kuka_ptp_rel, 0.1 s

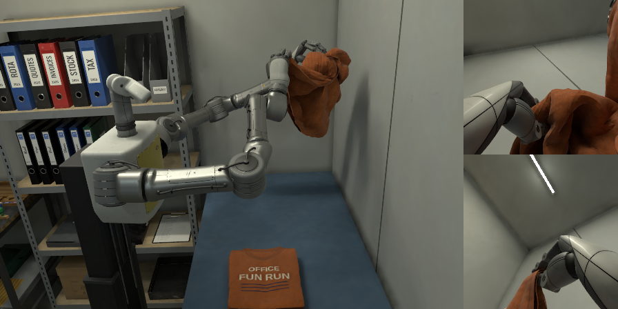R joints 91 15 -52 92 114 32 -35, 570 319 839, 23 95 20, -4 -20 98, 0, tips 17 41 135, 25 54 136, 6 53 136, -11 52 132. L joints 42 79 -15 90 30 5 57, 726 482 811, 92 -36 -17, -16 6 -99, 5, tips 16 -33 135, 25 -54 136, 8 -54 137, -12 -52 132. Torso joints 863. Base. Camera 606 -1126 1077, -16 90 -40, 99 14 -7

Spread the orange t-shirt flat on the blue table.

R: PTP_REL {A1 0.01, A2 0.19, A3 0.03, A4 0.22, A5 0.26, A6 0.01, A7 -0.15}
L: GRIP(0.4)
